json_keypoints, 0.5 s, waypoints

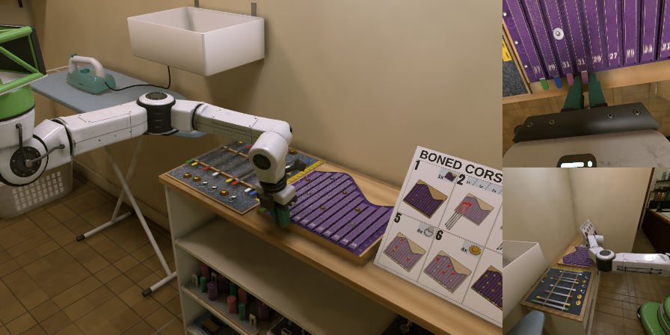R 683 -473 41, 21 -8 -98, -36 -93 0, 15. Base. Camera -269 -798 752, 81 34 -48, 38 -93 -3
{"arm": {"points": [657.9, -463.0, 158.3, 689.0, -456.7, 41.2, 676.4, -489.1, 41.3]}, "base": [0.0, 0.0, 0.000]}

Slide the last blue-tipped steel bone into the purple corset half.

{"arm": {"points": [668.0, -448.3, 187.1, 698.7, -441.7, 70.0, 686.1, -474.1, 70.0]}, "base": [0.1, 0.0, 0.000]}
